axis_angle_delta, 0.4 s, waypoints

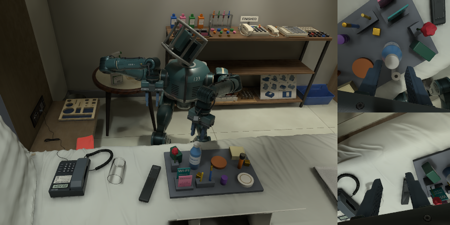R 392 -168 819, 27 3 -96, -8 100 0, 39. L 592 70 804, 8 -6 -99, -55 -84 0, 39. Base. Camera 1462 -9 1547, -81 -5 -59, -9 99 4

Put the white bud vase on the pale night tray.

left position: -0.2 0.4 -5.4; rotation: -0.88 -0.47 -0.01 0.5
base: 0.0 0.0 0.0
